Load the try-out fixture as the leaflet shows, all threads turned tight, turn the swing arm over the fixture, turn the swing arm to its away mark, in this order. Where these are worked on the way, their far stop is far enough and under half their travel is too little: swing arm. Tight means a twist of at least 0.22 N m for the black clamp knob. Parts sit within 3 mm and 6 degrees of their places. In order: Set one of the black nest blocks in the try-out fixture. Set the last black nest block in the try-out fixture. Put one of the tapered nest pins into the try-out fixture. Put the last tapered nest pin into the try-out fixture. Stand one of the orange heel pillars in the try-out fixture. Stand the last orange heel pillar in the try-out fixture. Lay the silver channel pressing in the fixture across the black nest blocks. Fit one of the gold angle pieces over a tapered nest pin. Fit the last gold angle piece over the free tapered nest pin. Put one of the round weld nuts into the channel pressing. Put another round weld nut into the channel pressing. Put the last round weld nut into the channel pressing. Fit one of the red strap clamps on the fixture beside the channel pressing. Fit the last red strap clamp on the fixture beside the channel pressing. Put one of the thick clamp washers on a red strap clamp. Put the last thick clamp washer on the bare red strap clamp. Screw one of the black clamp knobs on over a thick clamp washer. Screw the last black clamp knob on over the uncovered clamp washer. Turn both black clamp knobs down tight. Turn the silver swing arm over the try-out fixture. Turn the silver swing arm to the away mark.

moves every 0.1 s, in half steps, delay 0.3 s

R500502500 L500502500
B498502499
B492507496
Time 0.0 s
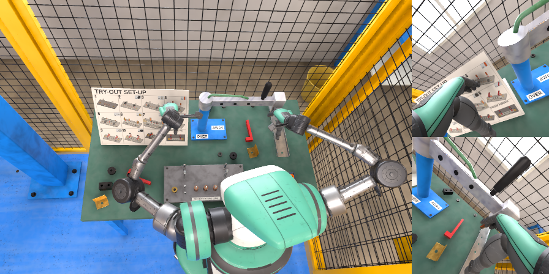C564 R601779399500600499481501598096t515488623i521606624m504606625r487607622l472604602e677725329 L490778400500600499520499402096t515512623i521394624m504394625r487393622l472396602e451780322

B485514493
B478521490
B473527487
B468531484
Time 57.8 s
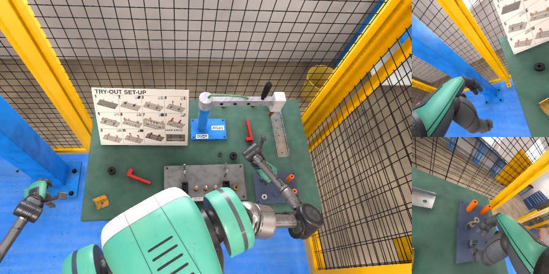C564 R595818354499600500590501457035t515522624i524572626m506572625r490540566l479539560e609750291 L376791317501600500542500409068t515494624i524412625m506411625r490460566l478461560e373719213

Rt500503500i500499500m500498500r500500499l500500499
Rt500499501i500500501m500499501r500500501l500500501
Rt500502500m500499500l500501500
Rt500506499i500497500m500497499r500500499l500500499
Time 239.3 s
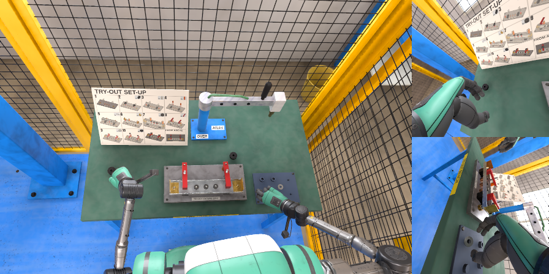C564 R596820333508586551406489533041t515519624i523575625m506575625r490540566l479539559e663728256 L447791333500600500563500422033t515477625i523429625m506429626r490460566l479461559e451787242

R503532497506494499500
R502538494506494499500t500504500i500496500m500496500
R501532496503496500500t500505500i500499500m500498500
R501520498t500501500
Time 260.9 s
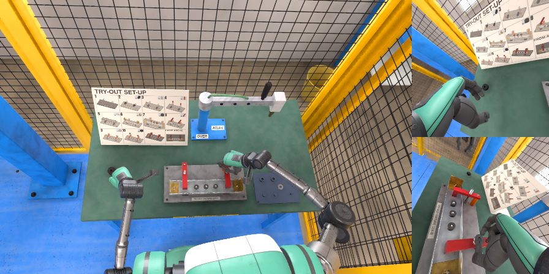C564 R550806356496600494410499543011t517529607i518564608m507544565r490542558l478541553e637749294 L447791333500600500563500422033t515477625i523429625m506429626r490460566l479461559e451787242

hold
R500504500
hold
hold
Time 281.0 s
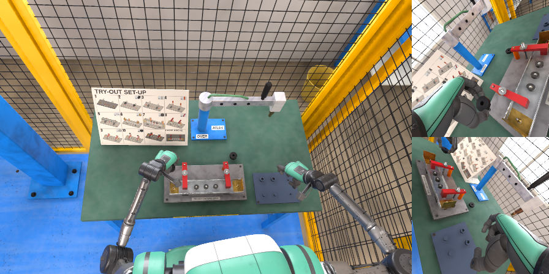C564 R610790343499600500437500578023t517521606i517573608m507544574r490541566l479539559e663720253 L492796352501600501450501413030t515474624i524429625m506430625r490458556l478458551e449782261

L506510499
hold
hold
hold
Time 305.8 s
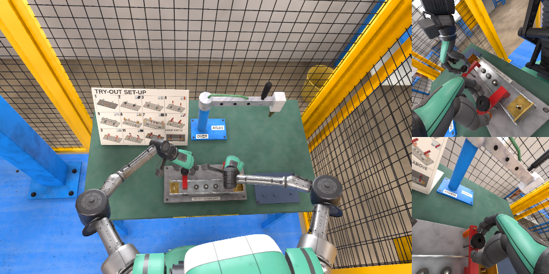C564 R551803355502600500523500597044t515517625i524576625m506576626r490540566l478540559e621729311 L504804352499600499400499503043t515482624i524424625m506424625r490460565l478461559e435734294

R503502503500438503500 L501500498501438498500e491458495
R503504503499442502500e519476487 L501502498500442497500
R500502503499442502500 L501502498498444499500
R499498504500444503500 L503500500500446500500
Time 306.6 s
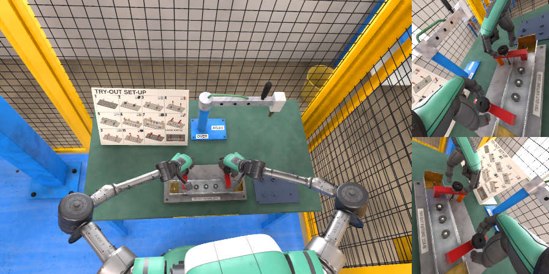C564 R551804355501600499427501568044t515517625i524576625m506576626r490540566l479539560e636720302 L505804351500600499444499417043t515482624i524424625m506424625r490460566l478461559e426723287

R502502501500442500500e506562492 L503502500500444500500
R503502500500438500500e495568496 L503502500500442500500
R502502501500430500500e478566505 L502502501500434500500
R502504501500410500500 L502502501500414500500
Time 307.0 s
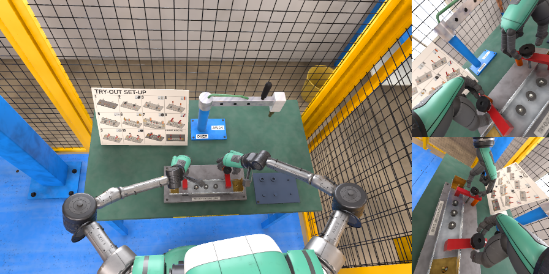C564 R551804355501600499404501528044t515517625i524576625m506576626r490540566l479539560e636726302 L505804352501600499486499401043t515482624i524424625m506424625r490460566l478461559e429728289

R499504502500392500500 L500504500499398502500e573522549
R497502503499386502500 L500504500499392502500
R497502503498386499500t500505500i500496500m500495500 L502504501499390502500t500496500i499505500m500504500e585530541
R499504502500386497500i500495500 L503504500497390500500t500495500m500505500
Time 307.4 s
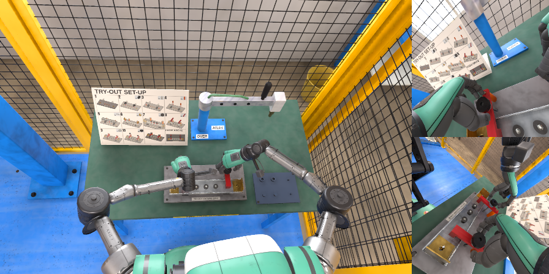C564 R551803355500600500407501463044t515517625i524576625m506576626r490540566l479539560e626737307 L505804352501600500547499412043t515482624i524424625m506424625r490460566l478461559e440733297

R499500502501404498500t500505500i500495500m500495500 L503502497497408500500i500505500m500505500e572518525
R500500500500448497500t500505500i500495500 L501502496499452502500t500496500i500505500m500505500e539492516
R502500501501486496500m500500499 Lt500496500m501500500
R502502501503502497500t501509498i500496499m500495498r500500499l500500499 Lt500501500i500501500m500501500
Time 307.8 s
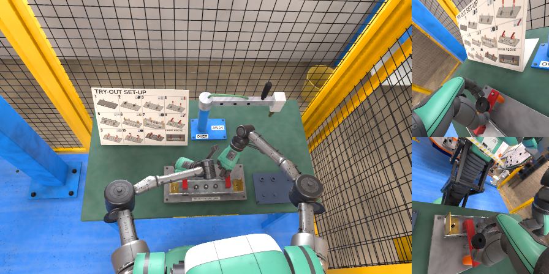C564 R551803356499600499455499411036t515521625i524572625m506572626r490540566l479539560e608738314 L505804352501600500593499463036t515479624i523428625m506428625r490460566l478461559e453739303

R503502500501520498500t502520494i499491497m499489496r500500497l500500497 L504502498498520499500t500490498i499505499m500505498r500500499
R503502500501560498500i499490497l501500497e564496488 L501502498498558499500t501479494i499511497m499512496r500500497l501500497e461474491
R501502498501594498500t503521494i498489498m500488497r500500497 L501502498500590500500t502471490i498517495m499516494
R501500498502610501500t503523493i498488497m500487496r500500497l501501497 L500502497500606500500i498515496m499514495r500500497
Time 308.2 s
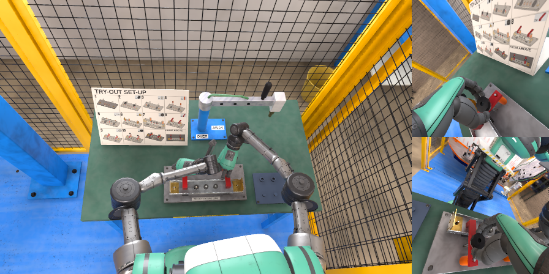C564 R551803356500600500462500408031t515525624i524570625m506571625r490540565l479539559e602738315 L505804352501600499595499470033t516477624i524429626m506429626r490460566l478461559e457738305

R503500500502614501500t503526491i498486496m500486495e612490452 L500502497500610500500t502473491i498515496m500514495r500500497l501500498
R503502500502616501500t503525492i498487497r500500497l500500498 L500502497500610500500l500500498
R503502500502610501500t503523493i498488497m500487496r500500497l500500498 L498502499500602500500t501476492i499514496r500500497l500500498
R503500500502592501500t503522493m500488496l500500498e556470466 L498502499501586498500t501478494i499513497m500512496r500499497l500500498
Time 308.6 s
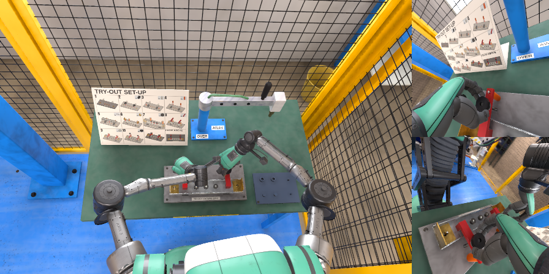C564 R551803356501600500413501450030t515525624i524570625m506570625r490540562l479539556e619738310 L505804352501600499558499419029t516475624i524431625m505430625r490460562l479461556e446733301

R503502500502578501500t502520494i498489497m500489497r500501498l500501498 L498502499501572498500t500480495i498512497m500511497l500499498
R504502498502572501500t502519494i498490497 L500502500500566500500t500482495i498511497r500499498l500499498
R504502498502570501500t501518495m500490497r499501498l500501499 L500504500498566499500t500483496i498510498m500510497r500499498e480470484
R501502498500568500500t501517495r499501499l500501499 L498504499498566499500t500485496i499509498m499509497l500499498
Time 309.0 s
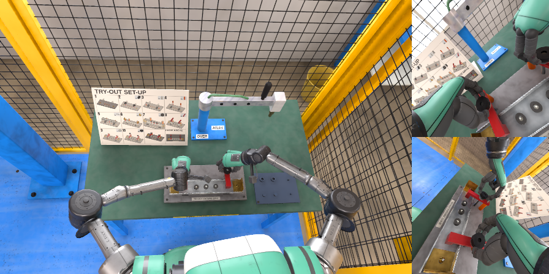C564 R551804355502600499403502522030t515525624i524570625m506570625r491540558l479540553e635734301 L505804352500600499491499400030t516475624i524431625m506430625r490460559l479460554e431728292

R501502498500570500500t501518495 L498504499498566499500r500499499
R501502498500566500500m500489496r500502499l500501499 L497504500498562499500t501486496l500499499
R503500500503562500500 L499502502501558498500t501484496m500509497r499499499
R501500498501560498500t502520494i499488497 L497502503501554498500t501483496i499510498m500510497r499499499e502512501
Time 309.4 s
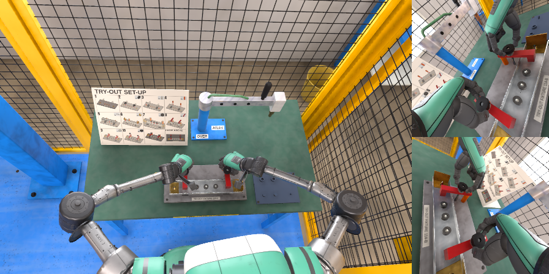C564 R551804355501600499427502568030t515526624i524570625m506570625r490541557l478541552e639730299 L505804351500600499444499417030t515475624i524431626m506430625r490459557l478459551e427723288

R501502498501558498500t501520494m499488496 L499504502500554500500t501480494i499511497m500511496e498544496
R500502500501566498500 L500504503499564502500e506566499
R500500500500582500500 L499504502497578500500m500510497e521574509
R502500501500592500500 L499502502498588499500
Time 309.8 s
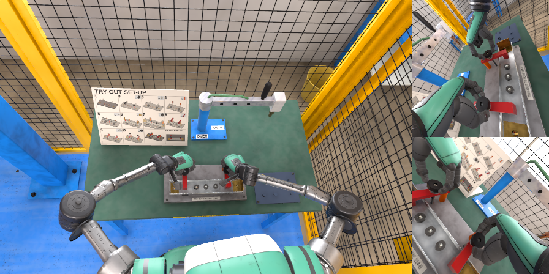C564 R551804355501600500470500595030t516526624i524570625m506570625r490543556l478542551e636736300 L505804352500600500411500454030t516476624i524431626m506430625r490457556l478458551e427723289

R502502501500602500500e423528538 L499502502498598499500
R502502501500610497500t501517495i498490498m500491497 L500502503498606499500
R502500501500614497500t501520494i498490498m500490497 L502502504497610500500
R500502500498614499500t501521494e406514527 L503502503499612502500e608498557
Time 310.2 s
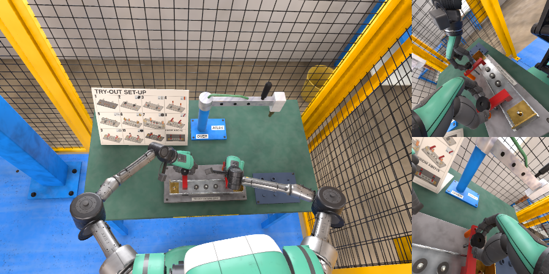C564 R551804355500600500537500593030t516525624i524569625m506569625r490543556l478542551e623742306 L505804352500600500401500517030t516475624i524431625m506430625r490457556l478458551e435735294

R500502500498614499500e412474532 L503502503499610502500e612484550
R502500501500600497500t501514497i499494499m500494498e427462526 L503502503499596502500t499487497i498508498m500507498
R502500501501558498500t500503500i500498500m500498500 L503500503499558502500t500497500i500502500m500502500
R501500498500520500500t500499500i500501500m500501500 L503502500t500501500i500499500m500499500
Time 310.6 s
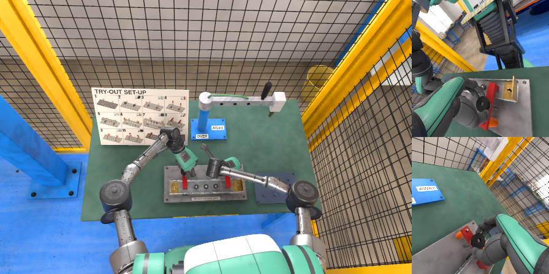C564 R551804356500600500595500532030t515524624i524569625m506569625r490543556l478542551e603745313 L505805352502600500446501584030t517475624i525431625m506430625r490457556l478458551e456736305

R501500498500504500500t501499500i500502500m500501500 L503502500499504502500t499502500m500499500
R500502500t501499500i500503500m500502500 Lt499502500i500499500m500498500
Rt501499500i500503500m500503500 Lt499502500i500498500m500498500
Rt500496500i500504500m500505500r500499502l500499501 Lt499504500i500495500m500496500r500501502l500501501
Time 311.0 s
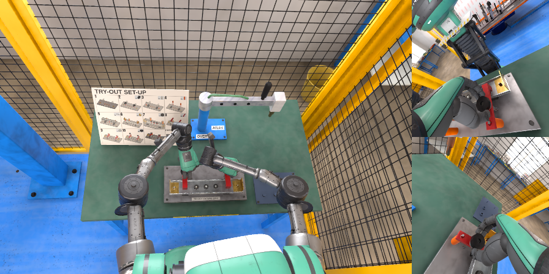C564 R551803356501600500600499506033t515522624i524570625m506570625r490543556l478542551e598743314 L505804352502600499469501595033t518477624i525429626m506429626r490457556l478458551e464735308

Rr500498504l501497503 Lt499504500i499496500r501503503l501503503
Rr500499503l500499504 Lt498503500r500502506l501502505
R498502499500484500500t500499500r500499506l500499503e509476508 L498502499500486500500r500501504
R497500500502440501500i499501500l500501504e536454509 L498502499500444500500r500500503l500500502
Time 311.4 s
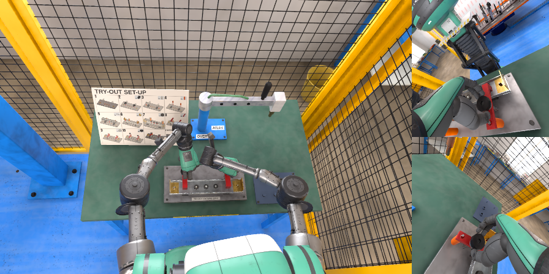C564 R551803356501600500600499506041t515519624i524575625m506575625r490542558l478540552e598743314 L505804352501600499469502595041t517481624i525424626m506425626r490459558l478460552e465735308

R499498502499402502500r500499505l501499504 L497504500500404500500r500500502l500500502
R498498499499386502500r500500502l501499504e576454492 L497500500500390500500r500500502e392496456
R498502496500386500500r500500502 L498500499501388498500r500500502
R501502496500386500500 L500500497501388498500r500500502l501500502e399484441
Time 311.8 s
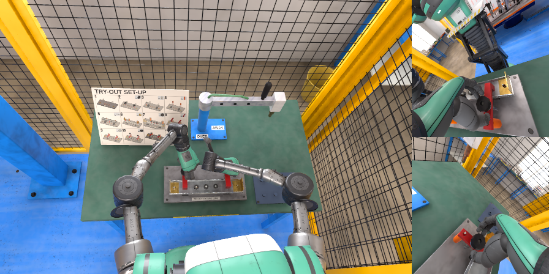C564 R551803356501600500589499545043t515518624i524576625m506576625r490540564l478540557e605736315 L505805352500600499436501577043t515482624i524424626m506424626r490460562l478461556e454736304

R503502497500390500500 L500500497501392498500r500500502
R504502498502400501500 L501498498503402497500r500500502e432470450
R503504500500408503500 L500500500503410497500l500500501e451460462
R502502501499420502500 L500500500501422498500
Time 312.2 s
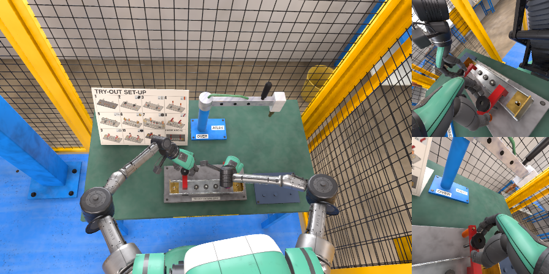C564 R551804355502600499534500594044t515518624i523576625m506576625r490540566l479539559e618730312 L504805352499600499401499515043t515482624i524424626m506424626r490460564l479461558e438735296

R502500501499432502500 L501500498500434497500e483458489
R502502504500438503500 L501502498501440498500
R502502504500442503500 L501502498500442500500e499470502
R502500501499444502500 L501500498498444499500
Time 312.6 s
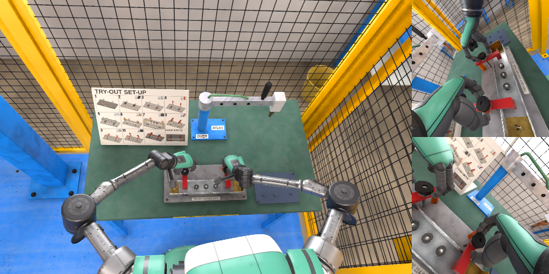C564 R551804354502600499463501593044t515518624i523576625m506576625r490540566l479539559e634724304 L505804352500600499415499448043t515482624i524424626m506424626r490460566l479461559e427725288

R502502501499446502500 L501502498500448500500
R500500503499448502500 L500500500501448498500
R500502503500448500500 L500502500501448498500
R502502504501446498500e501518498 L502502501500446500500
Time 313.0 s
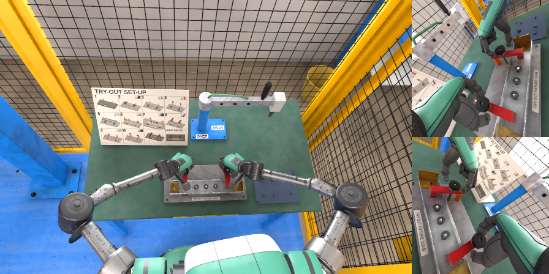C564 R552804354501600499431502572044t515518624i523576625m506576625r490540566l479539559e636721302 L505805351500600498439499421043t515482624i524424626m506424626r490460566l479461559e426722288

R503502503500444500500e505556494 L502502501502444501500
R504504501499442502500e505566491 L504500501502444501500
R503506500499438502500e491568498 L503504500499442502500
R500504500500422500500e469560513 L501504498497426500500
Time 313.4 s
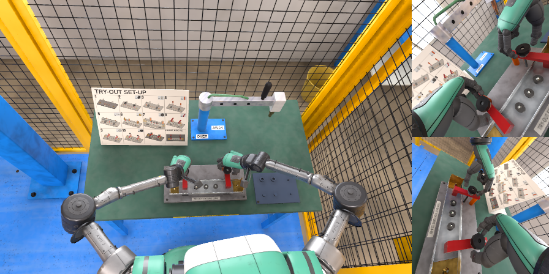C564 R551803355502600499406502535044t515518624i523576625m506576625r490540566l479539559e636724302 L505804352501600500480500402043t515482624i524424626m506424626r490460566l479461559e428727289

R499500502500402500500 L500502500500406500500
R497502503500390500500 L500504500500394500500e577526548
R497502503500386500500t500501500i500499500m500499500 L502504501499390502500t500499500i500502499m500502499
R499502502500384500500t500505500i500495500m500495500 L502502501499390502500t500495500i500506499m500506499
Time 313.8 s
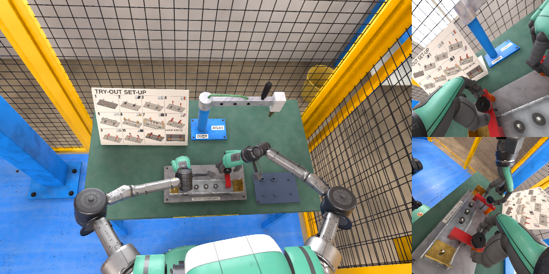C564 R551804355501600500401501486044t515518624i523576625m506576625r490540566l479539559e632734303 L505804352501600499527499404043t515482624i524424626m506424626r490460566l479461559e434730294

R500504500500386497500 L503504500497392500500i500505500e583532529
R499500502500420497500t500505500i500495500m500495500 L503502497497426500500t500496500i500504500m500505500
R499500502t500504500i500495500m501500500 L503502497499470502500t500496500i500504500m500499500
Rt500502500i500499500m500499500 L501502498499496502500t500499500i500501500m500501500
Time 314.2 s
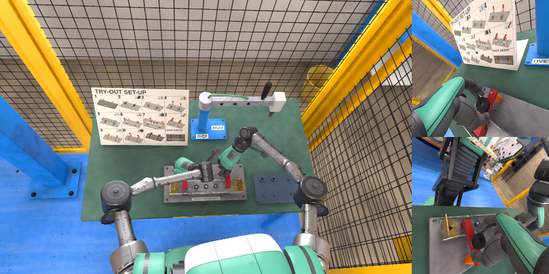C564 R551803356499600500446499416038t515520624i523573625m506573625r490540566l479539559e612738312 L505804352501600500589499454037t515480624i524428625m506428625r490460566l479461559e450738302

R503500500503504497500t501514496i499493498m500492497r500500498l500500499 L503502497499504502500t501487497i499506499m500507498r500500498l500500499
R503502500501534498500t502523493i499489497m499488496r500500497l500500497e536494493 L501502498500534500500t502477493i498511497m499512496r500500497l501500497
R502502501501576498500t502520494i499490497l501500497 L500504500500574500500i498512497
R503502500501604498500t502521494i499490497m500489496r500500497e608498469 L501502498500598500500t501478493i498513496m500511496r500500497l501499497
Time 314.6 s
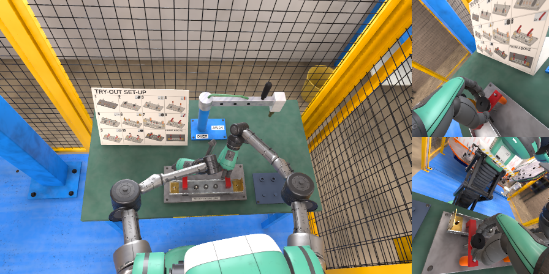C564 R551803356500600500467499406034t515523625i524570626m506571626r490540566l479539559e601738315 L505804352500600499597499475034t515477624i524429625m506428625r490460566l479461559e458740304

R503502500502614501500t503523493i498488497m500487496r500500497l501501497 L500502497500608500500t502475492i499514496m500511496r500500497l501500498e416460467
R503502500502616501500t503526491i498487496m500486495 L498502499500610500500t502473491i498515496m500513496l500500498
R503502500502616501500r500500497l500500498 L498502499498608499500t502471490i498516496m500514495r500500497l500500498
R503500500502602501500t503525492i498487497r500500497l500500498e571470457 L500502500500596500500t501472490i498515496m501513495l500500498e433470456
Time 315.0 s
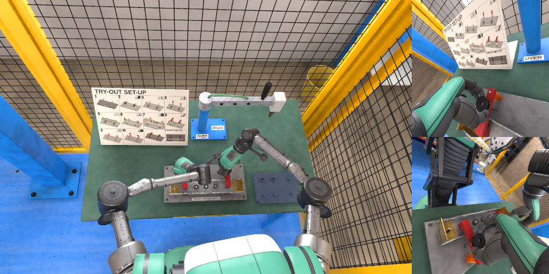C564 R551804356501600500420501439030t514525624i524569625m506570625r490540562l479539556e615738311 L505805352500600500568500427030t516475624i523430625m506430625r490460562l479460556e448736302

R503500500502584501500t503524492l500500498 L500502500501580498500t501474491r500499497l500499498
R503502500502574501500t503523493r500501498l500501498 L500502500500570497500t500476492i498514496m500512496l500499498
R503502500502570501500t503522493i498488497m500488496 L500502500498566499500t500477493i498513497m500511497
R503502500500568500500t502520494r499501499l500501499 L500504500500566500500t500478493i498512497m500510496r500499499l500499499e486468489
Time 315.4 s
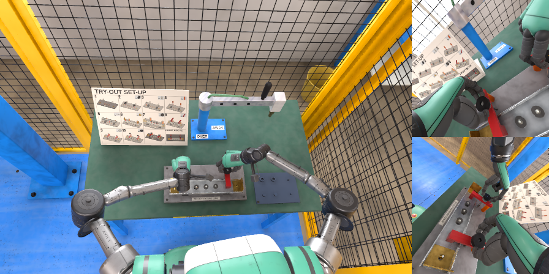C564 R551804355502600499402502521030t515526624i524570625m506570625r490540558l479540553e636733301 L505804352500600499492499400030t516475624i524430625m506430625r490460559l479460553e430729291

R503502500500570500500t502519494i499489497m500489496r499501499l500501499 L500504500500566500500t500479494m500510497l500499499
R503502500500570500500 L500504500498564499500t500480494i499511497e502458504
R503502500503564500500t502518495r500501499 L500502500500560500500t500481494m500509497r499499499
R501500498503558500500r500501499l500501500 L499502502500556500500
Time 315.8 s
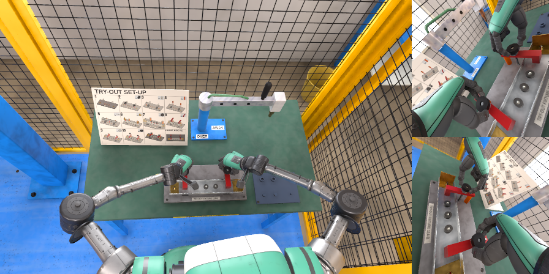C564 R551804355501600499426502567030t515525624i524570625m506570625r490541557l478541551e639730299 L505805352500600499445499417030t515475624i524430625m506430625r490459557l478459551e427723288

R501500498501556498500t501519494 L500502503500554500500e500524500
R500502500500558500500 L500504503500556500500t501477493i498513497m500511496r500499499e498552496
R500500500500572500500 L499502502500568500500t501474492e509570502
R500500500500584497500t502522493i498488497m500488496r500501500 L499502502500582500500t501471491i497515496m500513496e524570512
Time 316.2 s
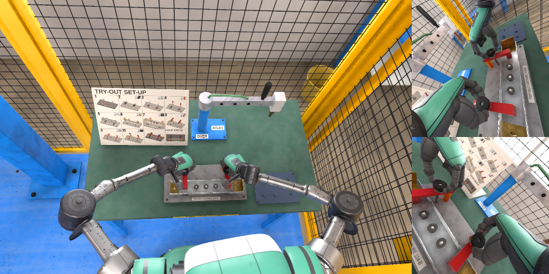C564 R551804355500600500463500593030t516525624i525570625m506570625r490542556l478542551e637735300 L505805352500600499415499447030t515476624i524431625m506431625r490458556l478459551e428721289

R500502500500594497500t502523493i497487497m500487496 L500504503500592500500t501472491
R502500501500606500500 L500504503500602500500t500473491
R502500501500612500500e407532532 L502504501500608500500t499475492i498515496m500512496
R502502501500614497500t502522493i498488497m499489496 L502502501499612502500t499477493i498514497m500511497
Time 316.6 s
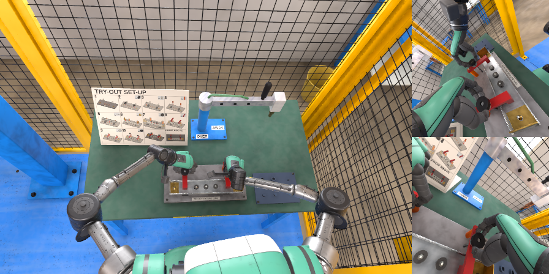C564 R551804355501600500523500597030t516525624i524570625m507570625r490543556l478542551e626741305 L505804352500600500400500503030t516475624i524430625m506431625r490457556l478459551e433734292

R500502500500614497500t501521494i499490497e406502529 L502502501499612502500t498478494i498513497m501510497e609494556
R500502500498614499500t501520495m500491497e412472532 L503504503499610502500t498479494
R502500501500588500500t501510498i499495499m500495499e437466524 L503502503500586503500t499489498i499507499m500505499
R502500501500544500500t501500500i499500500m501500500 L503502500500546503500t501500500i500501500m499500500
